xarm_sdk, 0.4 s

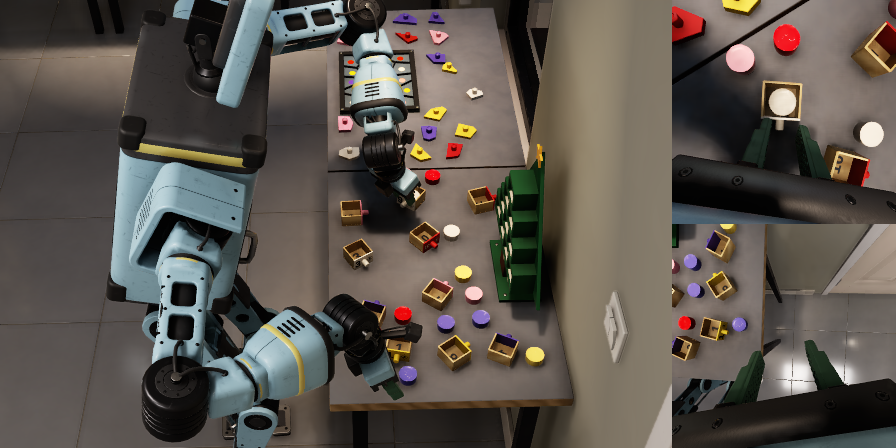R 349 -400 200, 34 8 -94, 25 -97 0, 50. L 409 189 52, 26 25 -93, 70 -72 0, 30. Base. Camera 283 -1342 1639, -1 67 -74, 100 -1 -3
right.set_servo_cartesian([349.3, -400.4, 200.1, 179.7, -20.3, 14.7])
right.set_gripper_position(387)
left.set_servo_cartesian([408.9, 189.1, 52.3, -180.0, -21.3, 44.1])
left.set_gripper_position(234)
base.move(0.0, 0.0, 0.0)

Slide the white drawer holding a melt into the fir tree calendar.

right.set_servo_cartesian([349.4, -400.7, 200.0, 179.8, -20.3, 14.7])
left.set_servo_cartesian([394.9, 173.3, 49.4, -179.8, -33.4, 51.8])
